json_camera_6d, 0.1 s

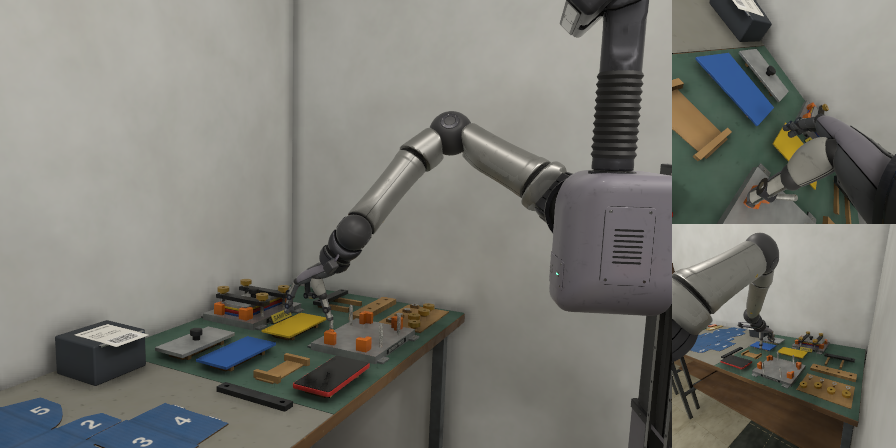R -56 183 1263, -1 99 16, -86 -9 51, 81, tips 13 -10 103, 20 89 104, 5 90 105, -8 34 55. Base. Camera 1307, 2 -99 -15
{"arm": {"position": [-0.056, 0.183, 1.263], "rotation": [-0.513, 0.134, -0.848, -0.858, -0.090, 0.506], "gripper": 0.081, "thumb": [0.013, -0.010, 0.103], "index": [0.020, 0.089, 0.104], "middle": [0.005, 0.090, 0.105], "ring": [-0.008, 0.034, 0.055]}, "base": [0.000, 0.000, 0.000]}

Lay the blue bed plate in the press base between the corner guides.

{"arm": {"position": [-0.131, 0.196, 1.239], "rotation": [-0.506, 0.125, -0.853, -0.863, -0.087, 0.498], "gripper": 0.081, "thumb": [0.013, -0.010, 0.104], "index": [0.020, 0.089, 0.104], "middle": [0.006, 0.090, 0.105], "ring": [-0.008, 0.034, 0.056]}, "base": [0.000, 0.000, 0.000]}
